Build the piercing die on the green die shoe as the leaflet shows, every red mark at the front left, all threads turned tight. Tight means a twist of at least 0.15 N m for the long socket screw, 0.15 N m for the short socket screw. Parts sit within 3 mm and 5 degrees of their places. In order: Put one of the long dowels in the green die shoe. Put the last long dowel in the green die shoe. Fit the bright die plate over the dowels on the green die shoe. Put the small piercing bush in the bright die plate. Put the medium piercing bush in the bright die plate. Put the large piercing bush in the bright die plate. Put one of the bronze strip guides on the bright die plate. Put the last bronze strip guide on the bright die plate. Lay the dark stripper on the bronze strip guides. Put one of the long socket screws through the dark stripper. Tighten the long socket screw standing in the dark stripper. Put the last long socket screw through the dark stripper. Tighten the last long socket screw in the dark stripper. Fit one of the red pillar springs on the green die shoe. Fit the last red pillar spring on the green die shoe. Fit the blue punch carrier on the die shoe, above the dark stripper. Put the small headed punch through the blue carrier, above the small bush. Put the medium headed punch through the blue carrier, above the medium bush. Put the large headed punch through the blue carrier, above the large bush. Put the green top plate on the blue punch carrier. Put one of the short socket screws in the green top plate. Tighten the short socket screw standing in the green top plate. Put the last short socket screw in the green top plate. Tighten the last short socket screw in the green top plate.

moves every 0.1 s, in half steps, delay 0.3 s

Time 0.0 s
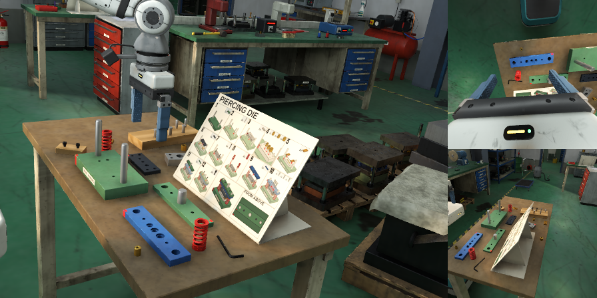C521 R471586484500600500444500583110e380505483

hold
B496500506
B485500520
B473499540
R494496498 B464499556
B461500565
B465500567
B474499561
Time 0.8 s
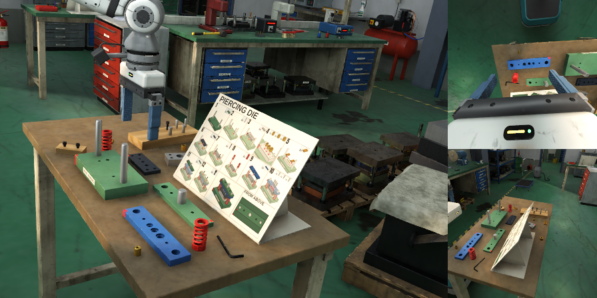C521 R460585485500600500438500578110e372505478

B488500546
B497498531
B500496526
B500496535
B500497546
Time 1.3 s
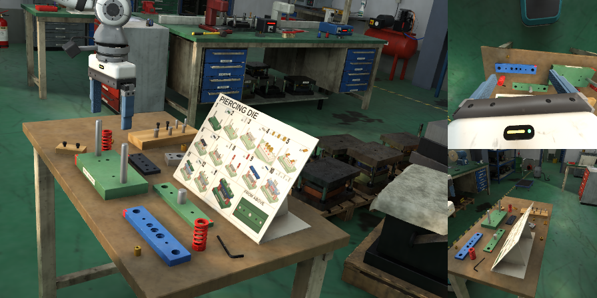C521 R450585494500600500429500571110e361505475

B499497558
B500497570
B500498582
R498500504 B500498593
B500498603
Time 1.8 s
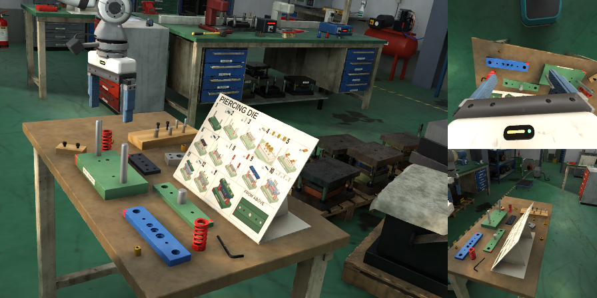C521 R445585507500600500421500562110e359505478

B502500610
R498500504500498500500 B503500616
B500498618
B500500615
B501505608
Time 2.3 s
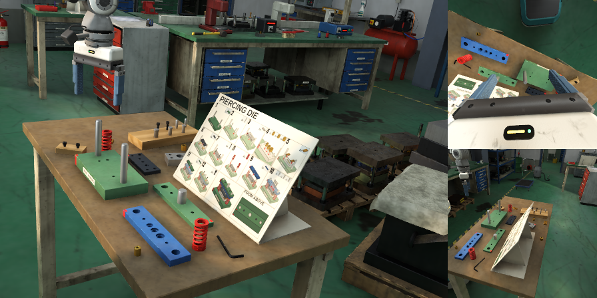C521 R429586536500600500408500539110e354505484

R494502510 B500503605
B499503599
B502507583
B502507572
R502500500 B500505561
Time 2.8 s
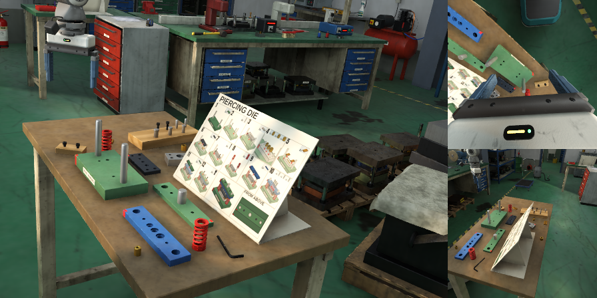C521 R406585558499600500401499511110e348505489

B501507546
R498500502500502500500 B500508531
B500507519
B503508509
R502500500 B509508499
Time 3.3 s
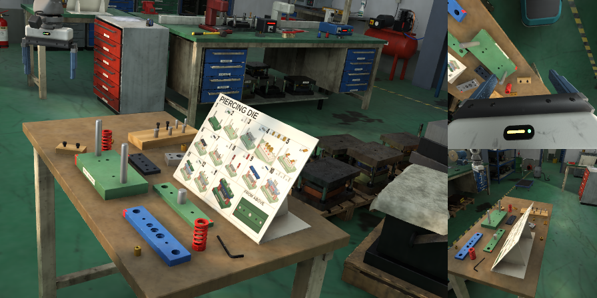C521 R389586570500600499400500496110e343505492

B515508490
B521507479
B527506468
R500502502 B532505459
B537504450
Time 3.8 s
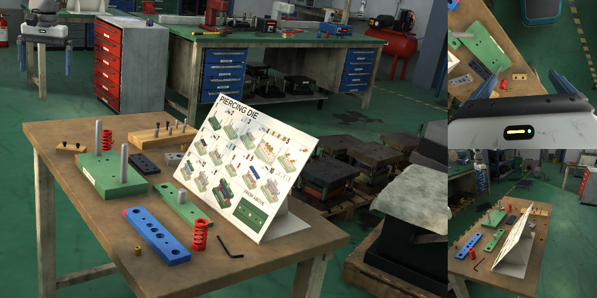C521 R386585578500600500400500493110e342505499

R502500500 B542502443
R502500500 B546500438
B549499436
B551497435
B553495436
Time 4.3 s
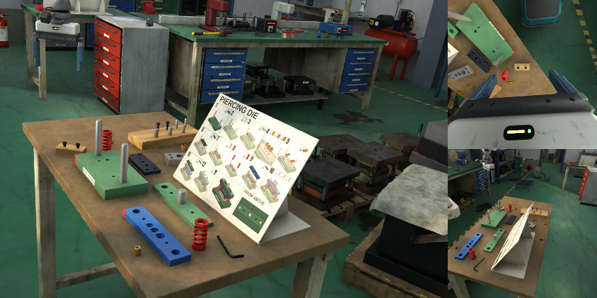C521 R392585596500600500400500499110e343505520

B553494438
B553493441
B553492445
B551491452
B547491459
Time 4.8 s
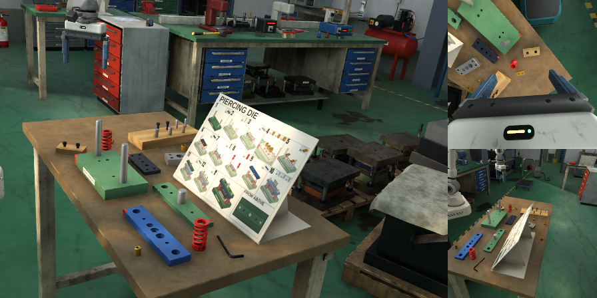C521 R407585615500600500401500513110e348505547

B544490468
B539489481
R500500502 B533489489
R496498500 B528489495
B523488501
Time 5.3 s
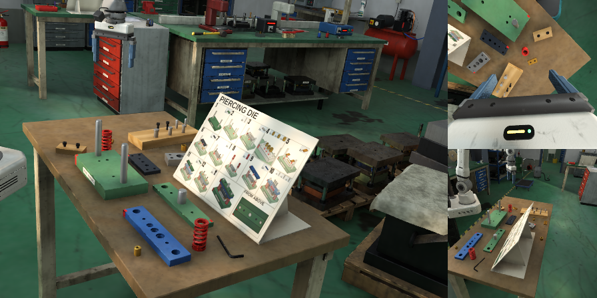C521 R426586630499600500404499528110e356505569

B516488504
B509488508
hold
hold
hold
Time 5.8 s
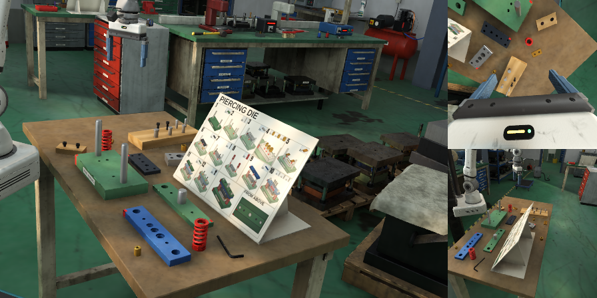C521 R430586636499600500405500531110e360505579

hold
hold
hold
hold
R502484502500500500460 B500500500
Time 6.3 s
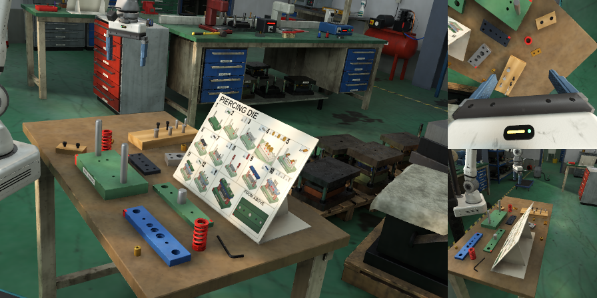C521 R429586637500600500405500530110e359505579

R508474506500502500460
R521496523500510500460
R537528537500520500460
R549550549500528500460
R551554551500534500460
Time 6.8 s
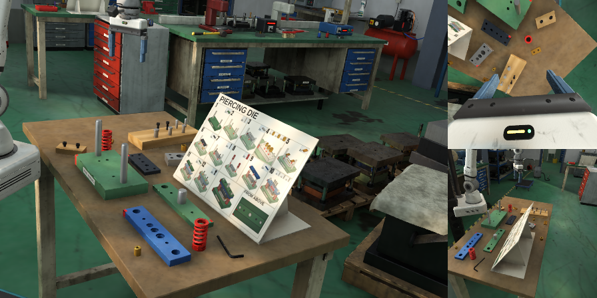C521 R432584640500600500406500535087e361506581

R547550547500536500460
R545546545500536500464
R543544543500536500500
R541544541502536498500
R539542539502536498500
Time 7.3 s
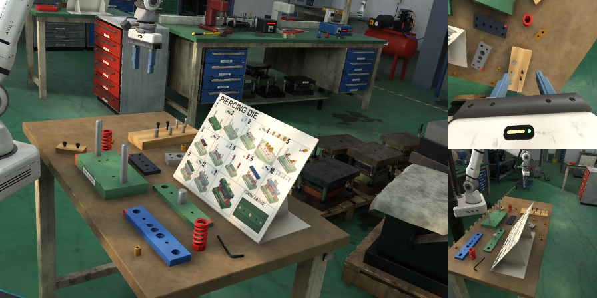C521 R444596651499600499420500560046e376512594

R537540537500536500500
R539540537500536500500
R539540537500536498500
R537540537500536498500
R537540539500536500500
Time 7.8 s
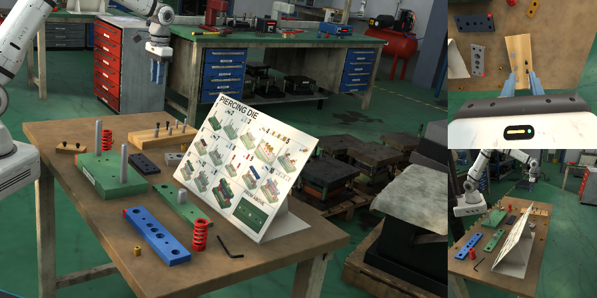C521 R456609663499600499448500585028e388521604

R539542539502536500500
R541542541502536500500
R543544543500536498500
R545548545500534498500
R549552549500534500500
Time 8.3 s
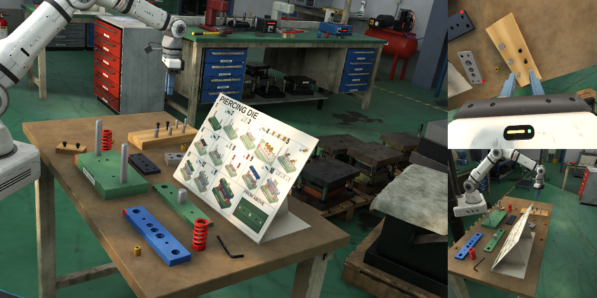C521 R465619673499600500476500597028e399533614

R549554549502534500500
R541558541502526498500
R529554531500516498500
R516542516
R506534506
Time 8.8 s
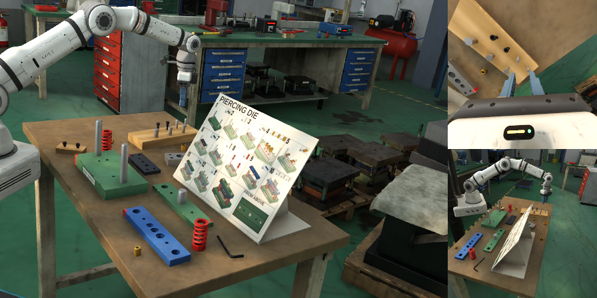C521 R478634685499600499506501600028e410554625

R500518500
hold
hold
R500498498
R500500498
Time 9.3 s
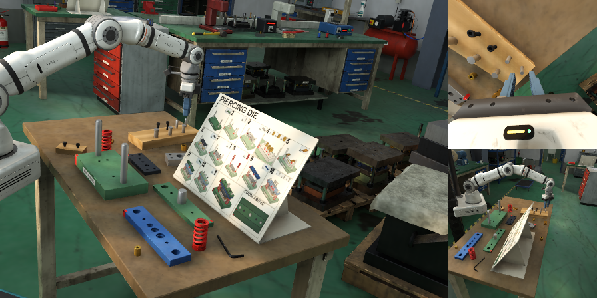C521 R480641687500600499509501600028e412560627

R502514498
R502528498500502502500
R502534500
R500530500502500500500
R498518500
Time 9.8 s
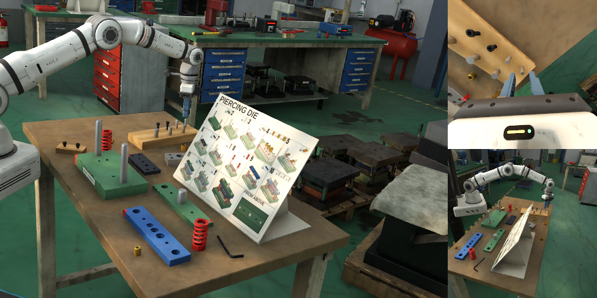C521 R480644687499600499510501600028e413562628

hold
hold
R500500500500500500472
hold
hold
hold
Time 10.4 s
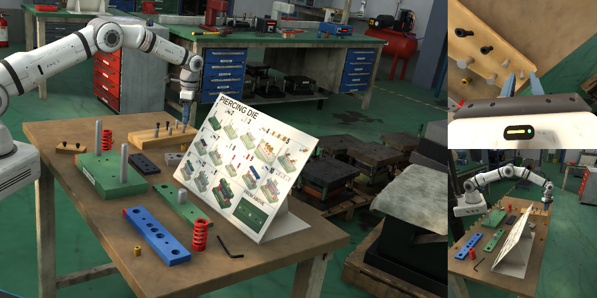C521 R480648687499600500510500600028e413563628

hold
hold
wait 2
R500484498
R500468498
R500456498
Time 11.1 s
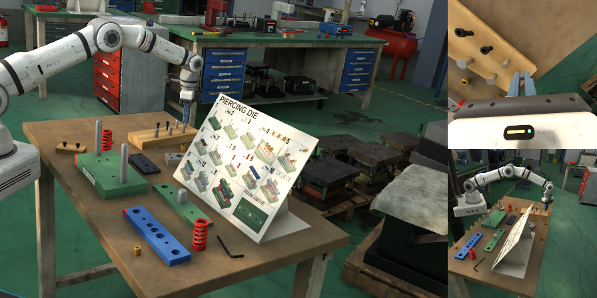C521 R480648687499600500510500600008e413563628

R498452498
R498440494
R492430486498502500500
R479436457500508500500
R462452429500514500500
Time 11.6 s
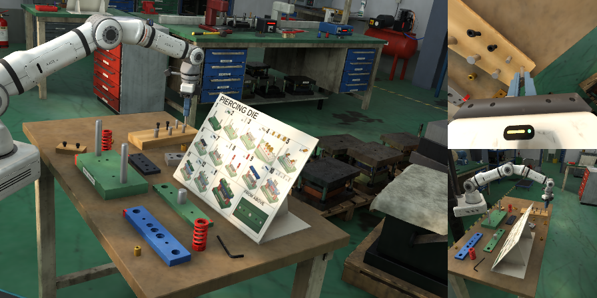C521 R480638687499600500510500600008e412558626

R453462409500518500500
R453470405500522502500
R451476405498524502500
R451480405498526502500
R449484405498528500500
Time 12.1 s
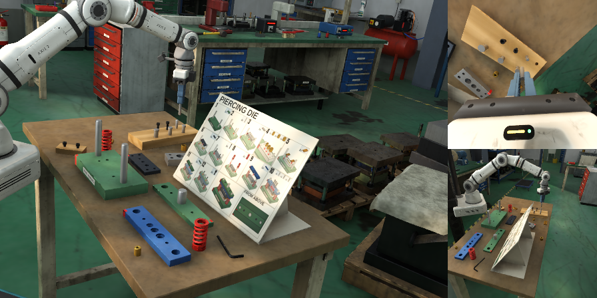C521 R470624668499600501523500597008e402535613

R451488403500530500500
R449494403500530502500
R449500405498530502500
R449506405498528500500
R447512406498528500500
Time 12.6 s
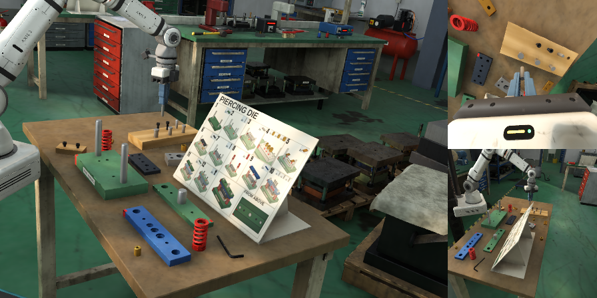C521 R457620642499600501548500588008e388518596

R447518406500528500500
R449522407500528502500
R449526409498526502500
R449528409498524500500
R447528410498522500500
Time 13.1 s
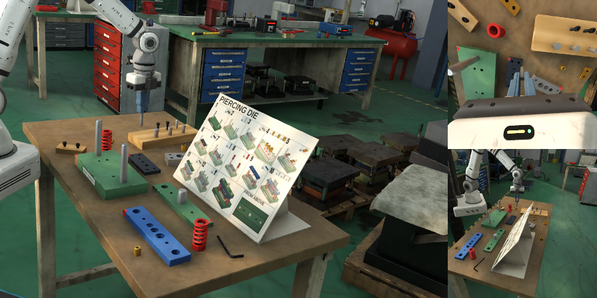C521 R442624616499600501569500572008e376509583

R448528413500520500500
R460534427500516500500
R469538447498510500500
R485536472
R496532490
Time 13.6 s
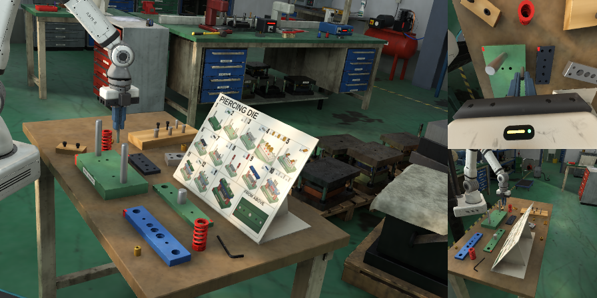C521 R429631595499600501581500558008e368506574

R500520498
hold
hold
hold
R500504502502500500500
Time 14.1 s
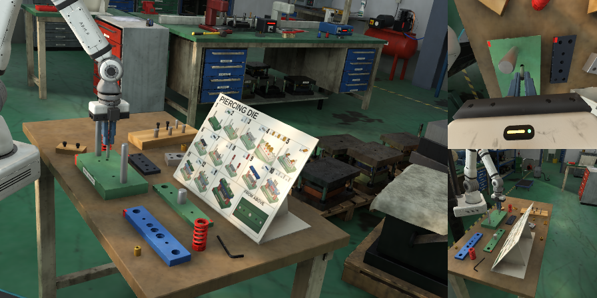C521 R427639590499600500583501556008e371507574

R500508502
R500510500
R500510500
R498510500
R500512500
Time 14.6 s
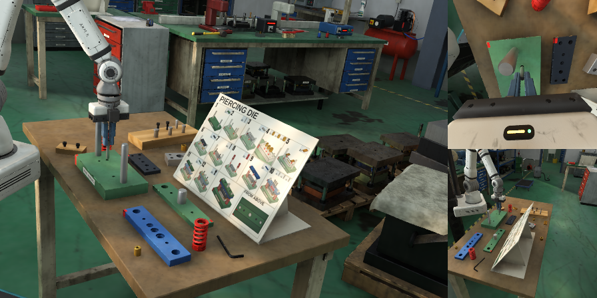C521 R426641590499600501583500556008e372507574

R500514500
R500516500
R500510500
hold
hold
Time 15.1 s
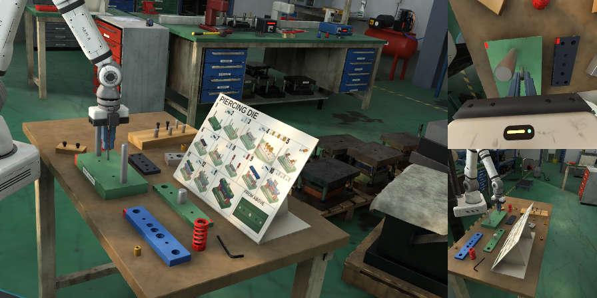C521 R426644590499600501583500556008e376508575

R500502500500500500513
hold
hold
hold
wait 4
R500490500
